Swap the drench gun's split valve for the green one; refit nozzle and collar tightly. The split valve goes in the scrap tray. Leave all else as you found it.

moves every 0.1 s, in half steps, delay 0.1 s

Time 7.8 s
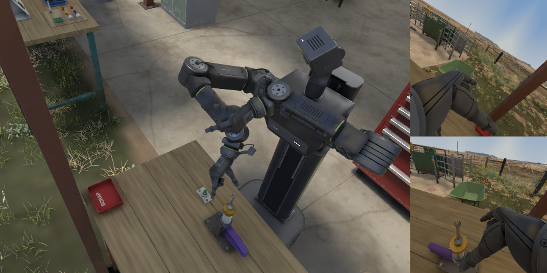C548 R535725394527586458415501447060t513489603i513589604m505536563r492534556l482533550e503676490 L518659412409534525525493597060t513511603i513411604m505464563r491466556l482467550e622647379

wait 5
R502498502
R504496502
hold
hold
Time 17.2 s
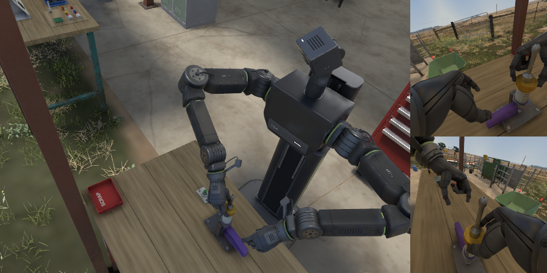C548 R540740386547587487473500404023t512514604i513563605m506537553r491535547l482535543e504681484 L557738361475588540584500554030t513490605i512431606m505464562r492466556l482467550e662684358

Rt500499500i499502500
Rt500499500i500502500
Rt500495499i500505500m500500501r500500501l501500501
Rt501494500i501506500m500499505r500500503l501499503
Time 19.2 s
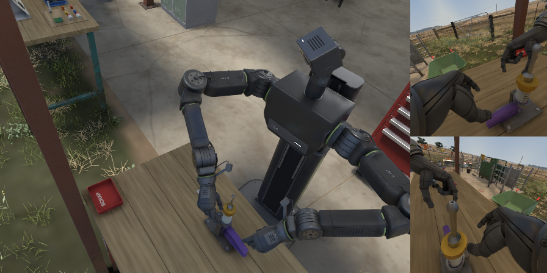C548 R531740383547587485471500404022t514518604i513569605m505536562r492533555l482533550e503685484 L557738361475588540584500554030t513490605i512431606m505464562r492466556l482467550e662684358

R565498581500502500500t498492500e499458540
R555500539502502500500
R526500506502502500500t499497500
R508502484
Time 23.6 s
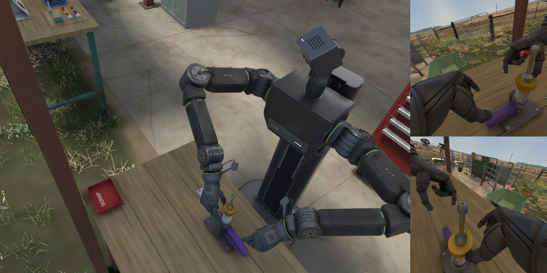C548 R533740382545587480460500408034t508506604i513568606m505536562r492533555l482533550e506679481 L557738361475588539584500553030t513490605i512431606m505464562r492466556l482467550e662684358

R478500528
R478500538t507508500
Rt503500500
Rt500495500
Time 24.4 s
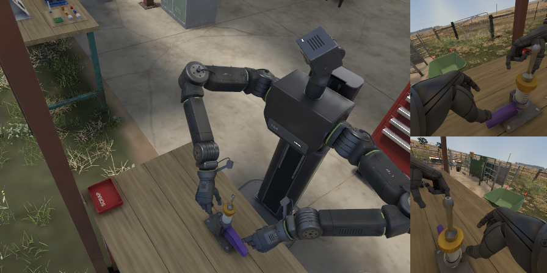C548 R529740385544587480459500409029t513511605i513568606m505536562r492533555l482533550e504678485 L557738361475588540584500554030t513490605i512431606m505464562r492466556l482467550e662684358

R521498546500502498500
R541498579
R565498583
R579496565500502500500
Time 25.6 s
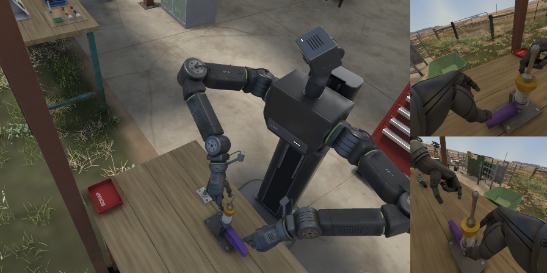C548 R539739391544587478455500411031t513510604i511571605m505536562r492533555l482533550e504678488 L557738361475588539584500554030t513490605i512431606m505464562r492466556l482467550e662684358

R522498466i504493500e515500458
R503498460500500500500i503491500e517498458
R484498470i501491500e512498474
R470500486i500496500e504498492
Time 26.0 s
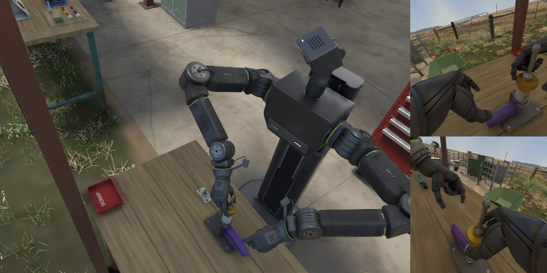C548 R542739386544587478455500411030t513510604i515568605m505536562r492533555l482533550e505677483 L557738361475588540584500554030t513490605i512431606m505464562r492466556l482467550e662684358

R462500498498502500500i498502500
R458498499t498505500i498504500
R460498491i498504500
R466498480500502500500t498510500
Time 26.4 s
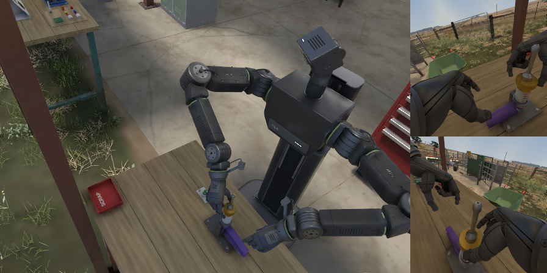C548 R537739385544587478454500411036t514503604i513566605m505536562r492533555l482533550e505677483 L557738361475588539584500554030t513490605i512431606m505464562r492466556l482467550e662684358

R476500470500504500500t499512500
R484500470t501513500
R484500498t503513500
R482500536500504500500t506513501
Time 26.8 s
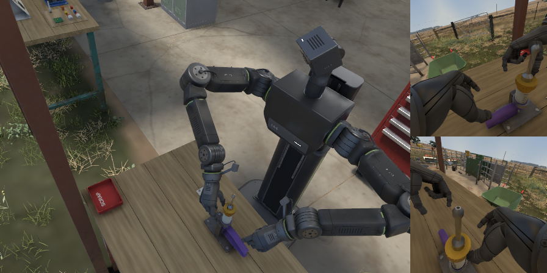C548 R532739381544587477453500412033t507507604i512568605m505536562r492533555l482533550e506678481 L557738361475588539585500553030t513490605i512431606m505464562r492466556l482467550e662684358

R503500580t507510500
R531498608t503501500
R563496595t501494500
R579496565498502500500t499493500
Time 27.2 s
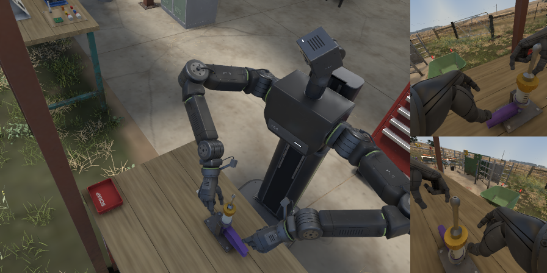C548 R533740391543587477452500412023t513517604i512568605m505536562r492533555l482533550e502677492 L557738361475588540584500554030t513490605i512431606m505464562r492466556l482467550e662684358

R558498527500502500500t499495500
R524500500500502500500e504498488
R504500482i502497501
R500500472500500500500t500499500i503496501
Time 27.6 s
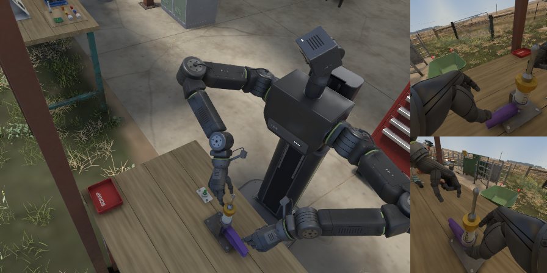C548 R540739397542587475450500413030t513511604i510572604m505536562r492533555l482533550e502678493 L557738362475588539585500553030t513490605i512431606m505464562r492466556l482467550e662684358

R506500464
R513502460i503498501
R526500464
R532500470500500500500i504496501
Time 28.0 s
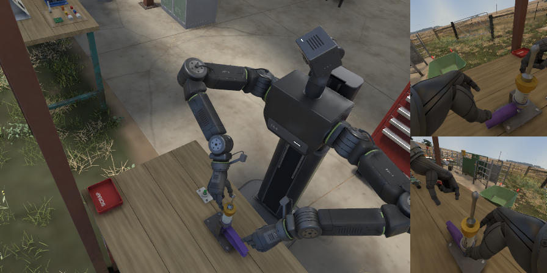C548 R539739392542587475449500414031t513510604i511571605m505536562r492533555l482533550e503678489 L557738361475588539584500554030t513490605i512431606m505464562r492466556l482467550e662684358

R520500466i503493500
R499500460i503492500
R482498470i501492500
R470498488500502500500i500497500
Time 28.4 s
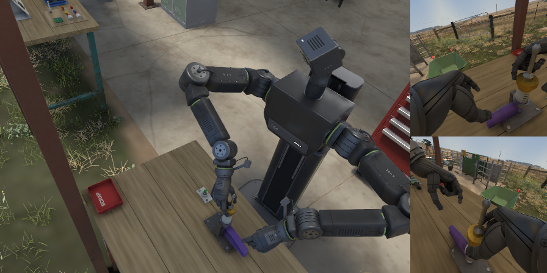C548 R542739386542587475449500414030t513510604i514568606m505536562r492533555l482533550e505678483 L557738361475588540584500554030t513490605i512431606m505464562r492466556l482467550e662684358

R462498500i498502500
R458498501t499505500
R460498493500502500500t498507500e500496502
R464500482t498510501e504494494
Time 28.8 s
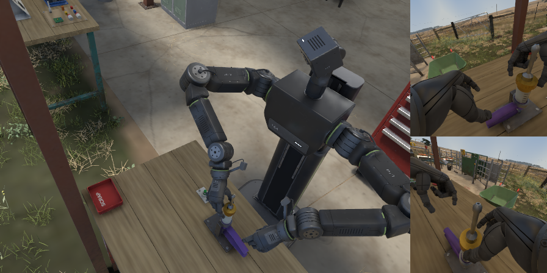C548 R537739385542587475448500414036t514503604i513567606m505536562r492533555l482533550e505678483 L557738361475588540584500554030t513490605i512431606m505464562r492466556l482467550e662684358

R474500474500502500500t500512501i500501500e508498482
R482500472t502513500e510498478
R482500500498504500500t505514500
R484500534t507513500
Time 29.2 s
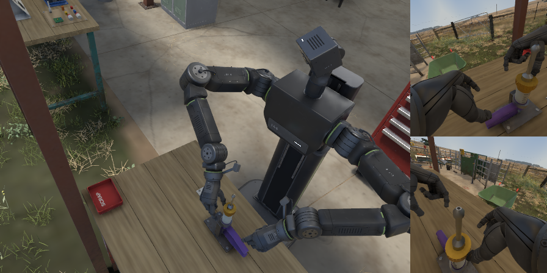C548 R532739382542587475448501415033t507507604i513568606m505536562r492533555l482533550e506677482 L557738362475588539585500553030t513490605i512431606m505464562r492466556l482467550e662684358

R503500566t508510500
R527498580500504500500t504502500
R549498573t500495500
R559498551t498493500
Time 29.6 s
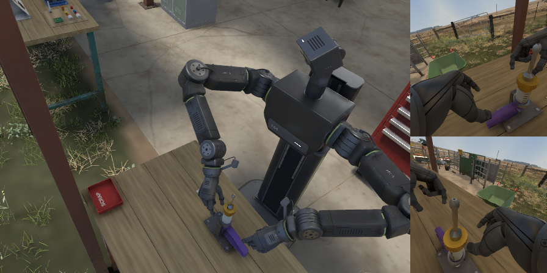C548 R532739388542587474447500416022t515518604i513569606m505536562r492533555l482533550e503678488 L557738361475588540584500554030t513490605i512431606m505464562r492466556l482467550e662684358

R546498517500502500500t498494500
R528500490500502500500
R520500472500502500500
R520500462
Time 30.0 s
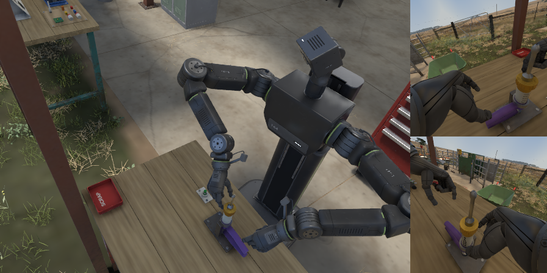C548 R539739393541587473445500417030t513510604i512569605m505536562r492533555l482533550e503679489 L557738361475588540584500553030t513490605i512431606m505464562r492466556l482467550e662684358

R517498452500502500500e519496448
R509498448
R494498464i501496500
R478498488500502500500i500499500
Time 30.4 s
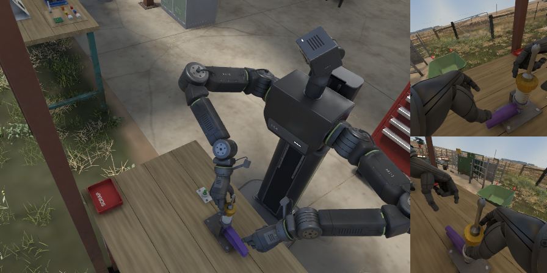C548 R541739387541587473444500417030t513510604i513570606m505536562r492533555l482533550e505678483 L557738361475588539584500554030t513490605i512431606m505464562r492466556l482467550e662684358

R466498502
R460498505t500505500
R458498495498502500500t499507500
R462498484t499510500
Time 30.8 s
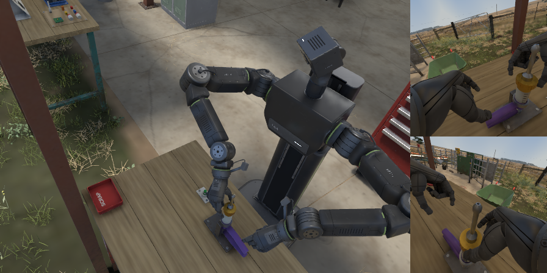C548 R537739385541587473444501417037t514503604i513568606m505536562r492533555l482533550e505678483 L557738361475588539584500554030t513490605i512431606m505464562r492466556l482467550e662684358

R472498474500502500500t500513500
R480500474500502500500t502514500
R484500502500504500500t505512500
R484500534t507508500
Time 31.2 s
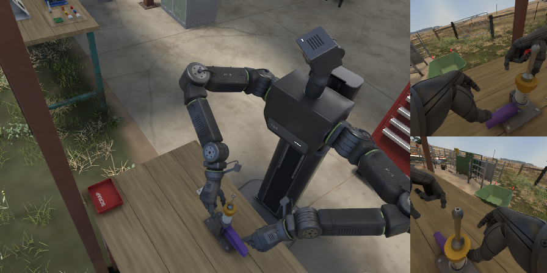C548 R531739382541587472443501418030t507510604i513568606m505536562r492533555l482533550e505678482 L557738362475588539585500553030t513490605i512431606m505464562r492466556l482467550e662684358

R487498542
R490498534t502497501
Rt499494501
Rt499494501
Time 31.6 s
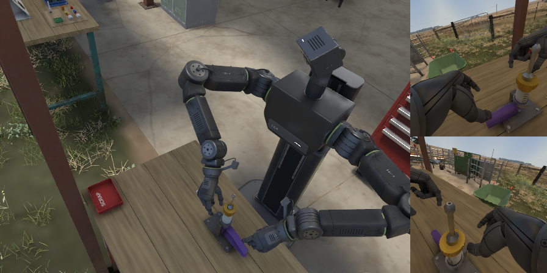C548 R530739386540587471442500419023t514517604i513568606m505536562r492533555l482533550e504678487 L557738361475588540584500554030t513490605i512431606m505464562r492466556l482467550e662684358

Rt499496500
hold
R504498508
R520498530500502502500
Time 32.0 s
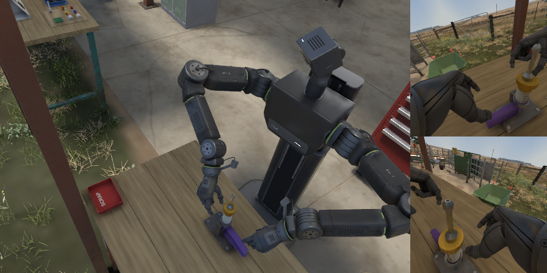C548 R529739387540587472442500419029t513511605i513568606m505536562r492533555l482533550e503678488 L557738361475588540584500554030t513490605i512431606m505464562r492466556l482467550e662684358

R541498549e494498522
R559498553e494500520
R563498541e498500506
R546500513
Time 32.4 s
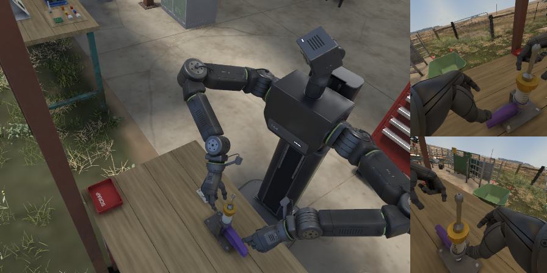C548 R535739393539587471441500419029t513510605i513568606m505536562r492533555l482533550e502678491 L557738361475588540584500553030t513490605i512431606m505464562r492466556l482467550e662684358

R526500488
R516500470
R516500462
R513500454500500500500
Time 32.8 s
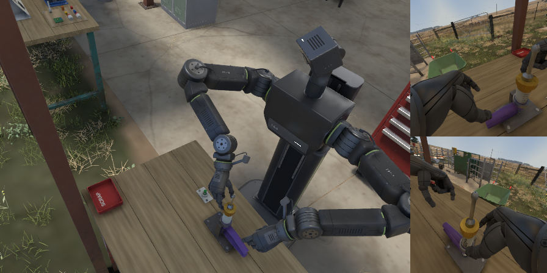C548 R539739392539587471441500419030t513510605i512570605m505536562r492533555l482533550e503678488 L557738361475588540584500553030t513490605i512431606m505464562r492466556l482467550e662683358

R503498450500502500500i501496500
R490498466
R478498488i500499500
R468498504
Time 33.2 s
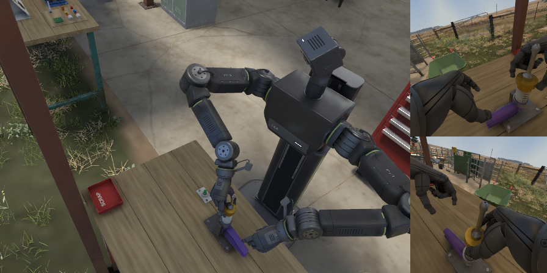C548 R540739385539587471441500420033t513507605i513568605m505536562r492533555l482533550e505679482 L557738361475588540584500554030t513490605i512431606m505464562r492466556l482467550e662683358

R460498505i500501500
R458498497t500508500
R464498486t501510500
R472498474t502510500
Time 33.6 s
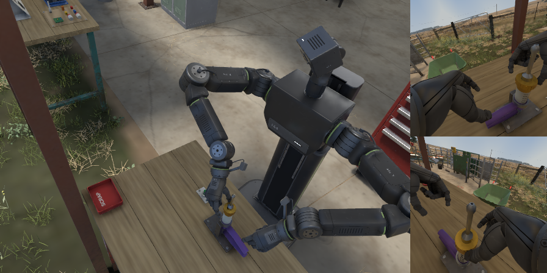C548 R535739385539587471440500420036t511504604i513568605m505536562r492533555l482533550e505679484 L557738362475588539584500554030t513490605i512431606m505464562r492466556l482467550e662683358

R482498474498502500500t504510500
R484500502t506508500e500496504
R488500538t508507500
R509498568t507502500
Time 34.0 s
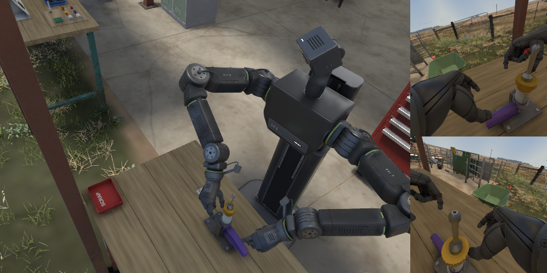C548 R531739382539587471440500420026t509514604i513569605m505536562r492533555l482533550e505679483 L557738361475588540585500553030t513490605i512431606m505464562r492466556l482467550e662683358

R533498580500502500500t502498500
R555498567t499495500
R563500545t498495500
R546500513t498496500
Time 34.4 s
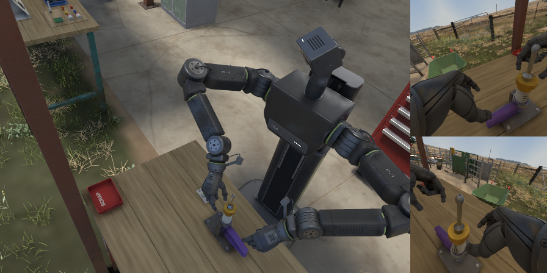C548 R534739392539587470439500420026t515514604i513569605m505536562r492533555l482533550e503678490 L557738361475588540584500554030t513490605i512431606m505464562r492466556l482467550e662684358

R528500488
R516500470500500500500
R516498464
R512498466i501497500
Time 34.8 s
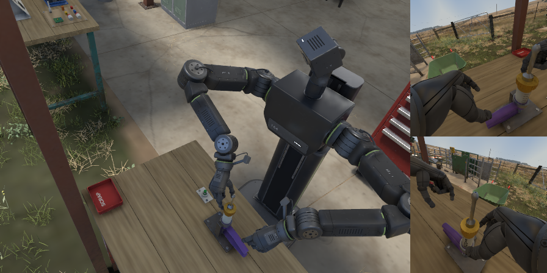C548 R539739392539587470439500421031t513510604i512571605m505536562r492533555l482533550e503679488 L557738361475588540584500554030t513490605i512431606m505464562r492466556l482467550e662684358

R506498472i501496500
R502498482i501495500
R498498490500502500500
Ri500499500
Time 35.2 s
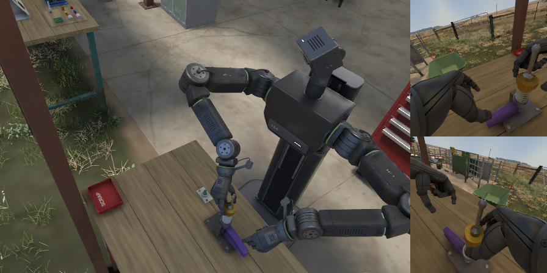C548 R541739387539587470439500421030t513510604i513568605m505536562r492533555l482533550e505679484 L557738361475588540584500554030t513490605i512431606m505464562r492466556l482467550e662684358

Ri500501500
hold
hold
R500498504498498500500t500505500i500495500
hold
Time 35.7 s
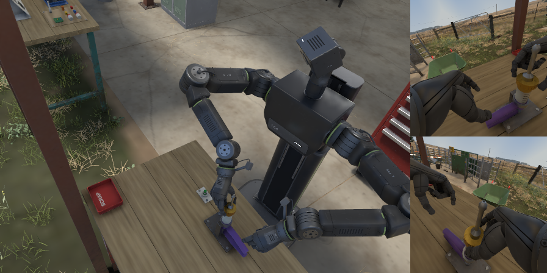C548 R540739386538587470438500421029t513510604i513568605m505536562r492533555l482533550e505679483 L557738361475588540584500554030t513490605i512431606m505464562r492466556l482467550e662684358

Rt500505500
R502500502500496500500t500502500
R502500502500484500500t500509499i501491499m500500499r500500499l501500499
R500498500502468500500t501516498i502484497m500500497r500500497l501500498e506480500
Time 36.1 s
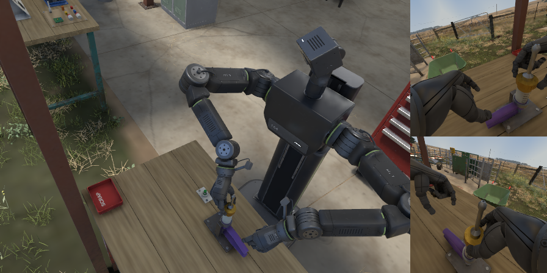C548 R540739386539587470439500420025t513513604i513565605m505536562r492533555l482533550e505679483 L557738361475588540584500554030t513490605i512431606m505464562r492466556l482467550e662684358

R498498500500456500500t501518497i502482496
R498496498500450500500t501518497i502481496m500500497l501500498
R498496498498448500500t501518496m500500497r500500498l501500498
R498494496498448500500r500500498
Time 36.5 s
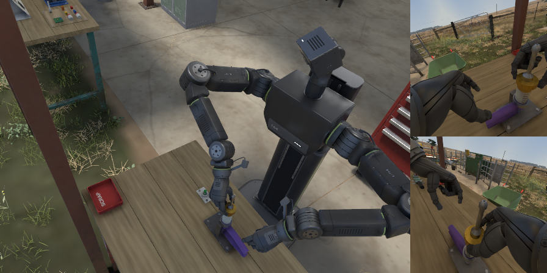C548 R540739386545587481459501409023t513515604i513564605m506537559r492533553l483533547e506676483 L557738361475588540584500554030t513490605i512431606m505464562r492466556l482467550e662684358

R500494496498446500500m500500497r500500498l500500498
R500494498498448498500
R500492500498460498500m500500498r500500498l500500498
R502490502
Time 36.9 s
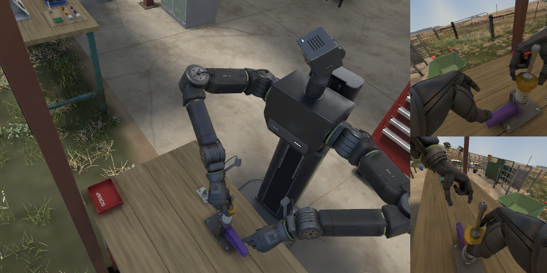C548 R540739386548588492481501402023t513514604i514563605m506537556r492533551l482533545e504682483 L557738361475588540584500554030t513490605i512431606m505464562r492466556l482467550e662684358

R502490504m500501498r500501498l500501499
R502492504
hold
hold
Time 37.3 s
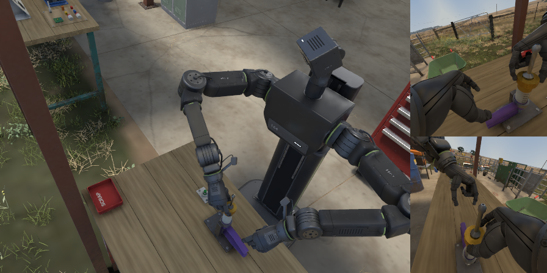C548 R540738386549587496492500400023t513514604i514563605m506537553r492534548l482534544e503686483 L557738361475588540584500554030t513490605i512431606m505464562r492466556l482467550e662684358

Rt502519496r500501499l500501499
hold
Lt500496500i500503500
R500490504 Lt500495500i500505500
R500478504r499501499 Lt500498500i500501500
R500460504 Lt500493499i500506499m500500499r500500499l500500499
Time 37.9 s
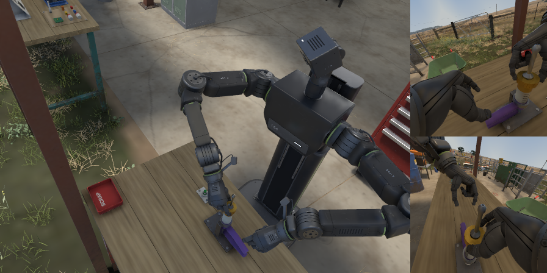C548 R540737386549587496492500400023t513514604i514563605m506538553r492535548l482535543e503686483 L557738361475588540584500553026t513487605i512434606m505464562r492466556l482467550e662684358

R500444504 Lt500498500i500502500m499500500r501500500
R502426502 Lt500494499i501507499m500500499r500500499
R502412502e506460506 Lt500502500i500499500m500500501r500500501
R502402502 Lt500502500l500500501
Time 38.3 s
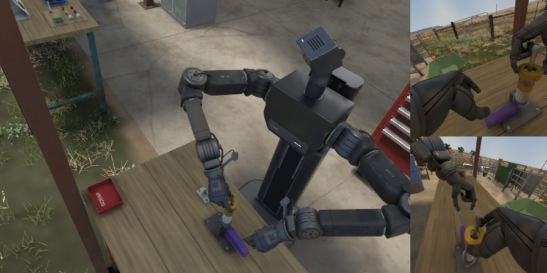C548 R540729386549587496492500400023t513514604i514563605m506538553r491536547l482535543e504682484 L557738361475588540584500553018t513482604i513439605m505464562r492466555l482467550e662684358

R498402504
R482420510500508500500
R460446519500518500500
R430480529500530500500
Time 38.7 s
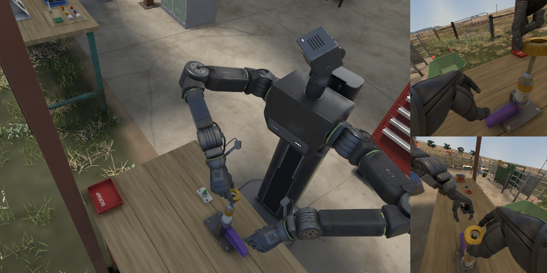C548 R540716386549587496491500400023t513514604i514563605m506538553r491536547l482535543e505677485 L557738361475588540584500553022t513485604i513437605m505464563r492466556l482467550e662683358

R412512535500540500500t503519496e489484558
R408552535500546500500
R416588533500546500500
R428614531500544500500
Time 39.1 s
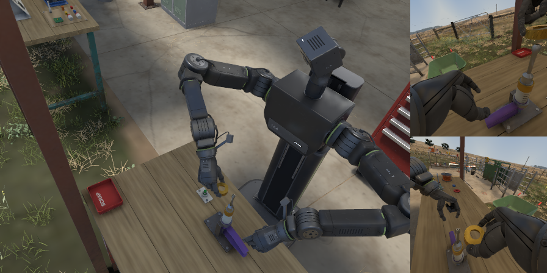C548 R528716390547587487473500404023t514514604i514563605m506538553r491536547l482535543e503674493 L557738361475588540584500553022t513485604i513437605m505464563r492466556l482467550e662684358

R436630529500542500500 L500498504
R442636527500540500500 L490496516
R444636527500540500500 L480492534
R446636527500540500500 L467488554
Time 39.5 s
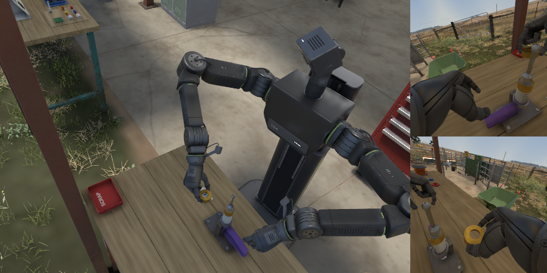C548 R517734394543587476452500413023t514514604i514563605m506538553r491536547l482535543e502676497 L557738362475588540584500554022t513485604i513437605m505464563r492466556l482467550e661683358

R446636525500540502500 L455486569
R448636525500538502500 L449488577
R452632521498536502500 L449490577
R464620516498528502500 L457496571e438482499
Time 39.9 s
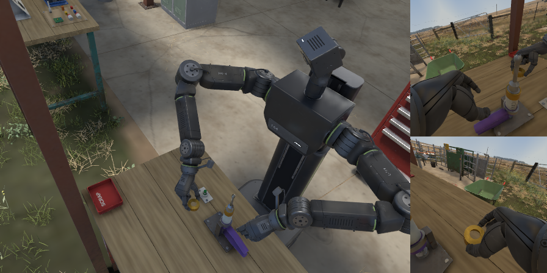C548 R509756397538587469435501424023t514514604i514563605m506538553r491536547l482535543e499687498 L551736370475588539584500554022t513485604i513437605m505464563r492466556l482467550e655681357

R478606510 L463500560
R490586506 L469502552
R498570502 L475504546
R500552502 L478504538
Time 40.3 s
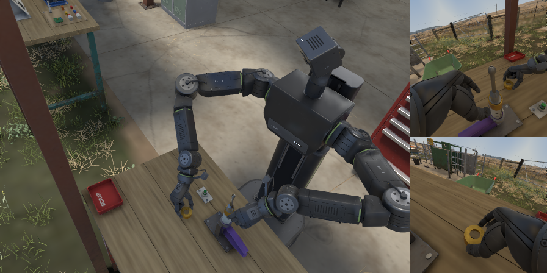C548 R504774399533587464426500432023t514514604i514563605m506538553r491536547l482535543e499704498 L544736381475588539584500554022t513485604i513437605m505464563r492466556l482467550e645679357

R500536502 L484504528
R502520502500500500500 L490502518
hold
L500500506
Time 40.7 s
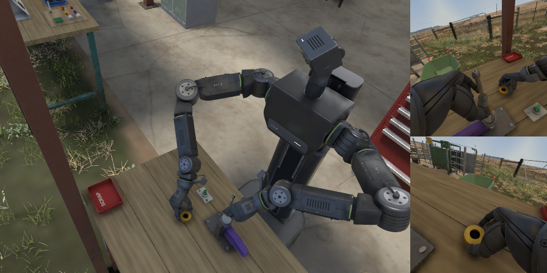C548 R504780399533587464426500432023t514514604i514563605m506538553r491536547l482535543e500708498 L541737385475588539584500554022t513485604i513437605m505464563r492466556l482467550e642679357

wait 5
R502498500 L502500500
hold
hold
hold
Rt500514497i500486497 L504498500500498500500t500497500i500502500
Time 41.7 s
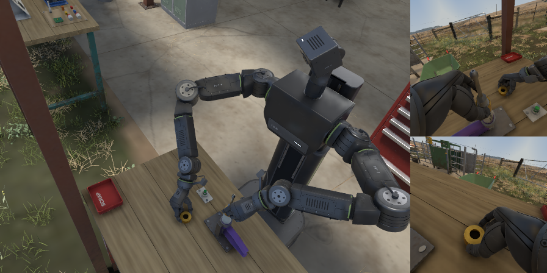C548 R504780399533587464426500432023t514514604i514563605m506538553r491536547l482535543e500708497 L541737385475588540584500554022t513485604i513437605m505464563r492466556l482467550e642679357

Rt500505499i500495499 Lt500495500i500505500
Rt500499500i500501500 Lt500495500
Rt500499500 L502498500500500500500t500495500i500505500
R502498502500502500500t500498500i501502500 Lt500496500i500505500
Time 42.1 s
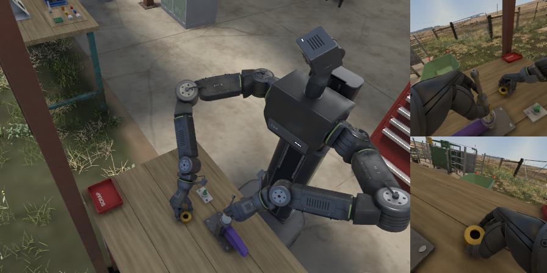C548 R504780399533587464426500432025t514513604i513564605m506538553r491536547l482535543e500708497 L542737385475588539584500554016t513481604i513440605m505464563r492466556l482467550e642679357

Ri501502500 Lt500496500
Rt500495500i500506500m500500501r500499501l500500501 Lt500496500i500505500
Rt500494500i500506500m500499505r500498503l501498502 Lt500496500i500505500
Rt499495500i499505500m500499506r500499505l500498504 Lt500501500i500505500
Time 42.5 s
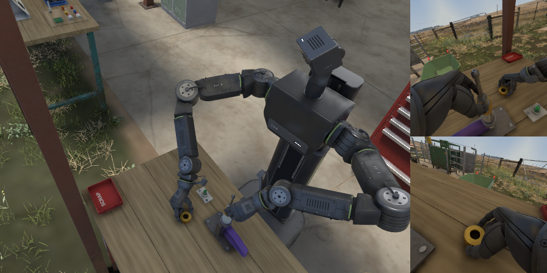C548 R504780399533587464426500433029t514510604i514568605m506538553r491535547l482535543e500708498 L542737385475588539584500554009t513477605i513445605m505464563r492466556l482467550e642679357

R500498500t499498500m500499506l500499503 Lt500497499i500503499m500500499r500500499l501500499
R500484502m500500504r500500502 Lt500492498i501507498m500500498r500500498l501500498
R502466502m500500503r500500502l501500501 Lt501487497i502509497m500500497r500500497
R504442502l501500501e494452504 L502496502t501488497l500500498
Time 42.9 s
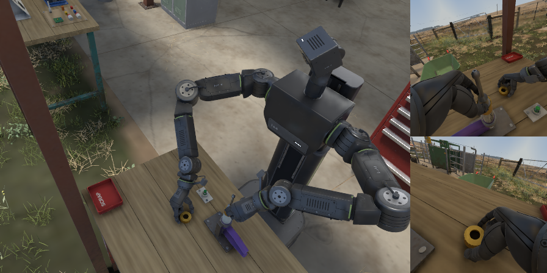C548 R504779399533587464426500433036t513506604i513572605m506536561r491534552l482533547e499707498 L542737385475588539584500554008t512476604i513448605m505463561r492466555l482467549e642679357

R510422504r500500502l500500501 L502490502t501488497i501511497m500500497r500500498l500500498
R526398508500502500500r500500502l500500501 L502478502i501511496r500500498
R544382513500506500500l500500501 L502464502m500500497r500500498l501500498
R560370517500510500500r500500502l501500501 L502452502t502488496r500500498
